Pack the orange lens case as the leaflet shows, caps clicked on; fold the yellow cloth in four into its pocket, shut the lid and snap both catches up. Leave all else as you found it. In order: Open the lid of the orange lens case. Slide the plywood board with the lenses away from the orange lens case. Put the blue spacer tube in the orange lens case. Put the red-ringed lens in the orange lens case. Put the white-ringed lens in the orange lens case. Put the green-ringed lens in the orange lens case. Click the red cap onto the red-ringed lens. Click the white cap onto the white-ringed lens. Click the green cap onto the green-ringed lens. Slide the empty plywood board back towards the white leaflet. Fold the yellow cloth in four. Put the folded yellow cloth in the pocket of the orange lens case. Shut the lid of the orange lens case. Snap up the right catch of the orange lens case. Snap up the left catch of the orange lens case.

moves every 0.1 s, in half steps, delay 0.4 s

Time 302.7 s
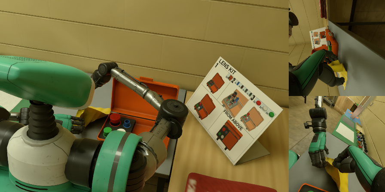C538 R449704494497600492405500530000t513546623i521547624m505553627r487547622l472549609e534665435 L437729489528562573406500535070t515495624i521410626m504411625r487410622l472408608e329666435

L500500500
hold
hold
hold
hold
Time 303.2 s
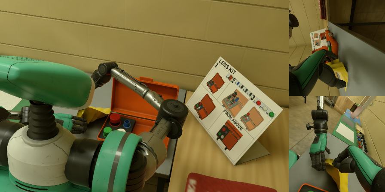C538 R449704494497600492405500530000t513546623i521547624m505553627r487547622l472549609e534665435 L438729489529562573407500537084t515503624i521404626m504404625r487404622l472403606e330666436

L510502499498488501500t500496500i500502500m500503500r500502500l500502501
L521504503496474501500t500490500i500508500m500509500r500508500l500507503
L524504504496468501500t500487500i500511500m500512500r500512500l500511503
L522500505498470501500t500487500i500511500m500512500r500512500l500511502e524532521
L513498503498476501500t500488500i500511500m500512500r500512500l500511500
L505498503500484500500t500489500i500511500m500512500r500512500l500511500
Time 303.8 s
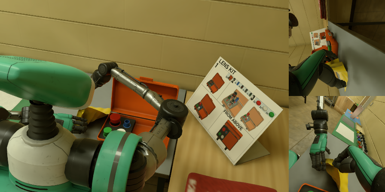C538 R449704494497600492405500530000t513546623i521547624m505553627r487547622l472549609e534665435 L438729489526562574406500534083t515502624i521404626m504404625r487404622l472403606e330667436

L498500501500490500500t500490500i500512500m500512500r500512500l500512500
L496500501500492500500t500491500i500512500m500511500r500511500l500507500
Lt500492500i500506500m500505500r500506500l500505500
Lt500498500i500505500m500503500r500504500l500504500
L499498498t500497500m500501500
